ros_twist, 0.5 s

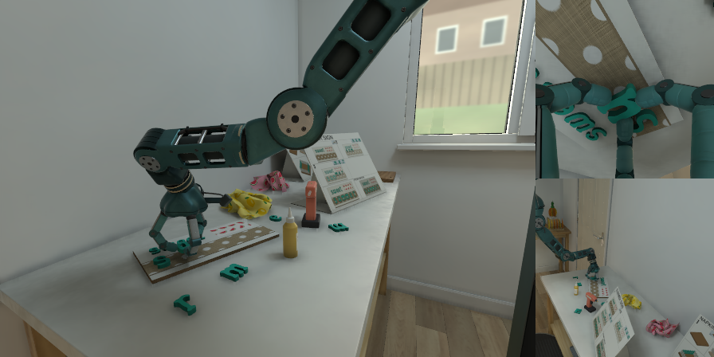R 545 83 24, 6 5 -100, -14 99 4, 29, tips 0 -24 136, 18 10 136, -20 11 136. Base. Camera 110 451 287, 49 -85 -19, -87 -49 -3

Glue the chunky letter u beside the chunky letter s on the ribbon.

twist: {linear: {x: -0.001, y: 0.000, z: -0.026}, angular: {x: 0.03, y: -0.02, z: -0.01}}
gripper: {position: 0.014}
thumb: {thumb_x: 0.000, thumb_y: 0.000, thumb_z: 0.000}
index: {index_x: 0.000, index_y: -0.002, index_z: 0.000}
middle: {middle_x: 0.000, middle_y: 0.000, middle_z: 0.000}
cmd_vel: {linear: {x: 0.000, y: 0.000}, angular: {z: 0.000}}
